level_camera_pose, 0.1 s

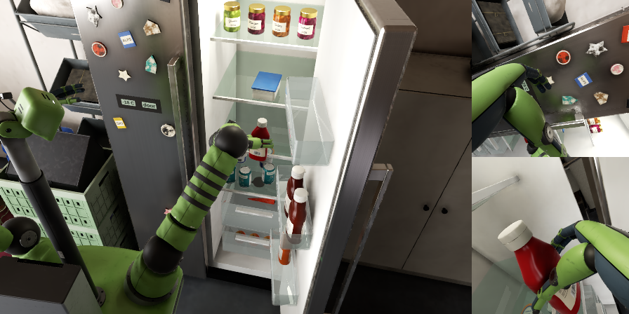R 110 1063 1330, 32 50 80, 93 0 -37, 86, tips 14 -11 144, 22 90 144, 6 89 144. L -500 651 1041, 94 -10 34, 30 -25 -92, 118, tips 15 27 141, 23 -110 144, 6 -110 144. Camera 2161, 0 66 75, 100 -1 0
R527766582532550580593500463086t500500500i500500500m500500500 L375663510594490534530475408118t500500500i500500500m500500500

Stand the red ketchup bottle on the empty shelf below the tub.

R531765599518549585598500479071t503530505i499477497m500486497
